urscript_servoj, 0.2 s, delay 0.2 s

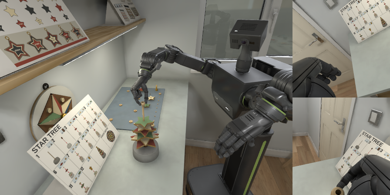R joints 113 18 -94 78 -76 51 -127, 571 91 307, -17 47 -87, 94 35 0, 7, tips 12 26 104, 13 54 105, 5 37 53, -9 36 47, -18 35 42. L joints 43 119 -16 112 115 -72 12, 363 438 345, 0 0 -100, -100 0 0, 81, tips 13 10 103, 18 -89 104, 3 -90 105, -11 -90 102, -24 -88 86. Torso joints 694. Base. Camera 635 746 704, -11 -86 -49, -99 15 -5
servoj([1.9640, 0.3090, -1.6358, 1.3656, -1.3331, 0.8975, -2.2196]) # right
rq_move(232) # right
set_thumb([0.012, 0.026, 0.104]) # right
set_index([0.013, 0.054, 0.105]) # right
set_middle([0.005, 0.037, 0.053]) # right
set_ring([-0.009, 0.036, 0.047]) # right
set_little([-0.018, 0.035, 0.042]) # right
servoj([0.7559, 2.0807, -0.2828, 1.9522, 2.0043, -1.2577, 0.2103]) # left
rq_move(0) # left
set_thumb([0.013, 0.010, 0.103]) # left
set_index([0.018, -0.089, 0.104]) # left
set_middle([0.003, -0.090, 0.105]) # left
set_ring([-0.011, -0.090, 0.102]) # left
set_little([-0.024, -0.088, 0.086]) # left
set_torso([0.694])
set_base([0.000, 0.000, 0.0000])

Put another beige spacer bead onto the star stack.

servoj([1.8962, 0.3335, -1.6927, 1.4491, -1.4276, 0.7992, -2.1571]) # right
rq_move(255) # right
set_thumb([0.013, 0.037, 0.100]) # right
set_index([0.015, 0.045, 0.102]) # right
set_middle([0.005, 0.037, 0.054]) # right
set_little([-0.018, 0.035, 0.043]) # right
set_base([0.000, 0.000, 0.0001])
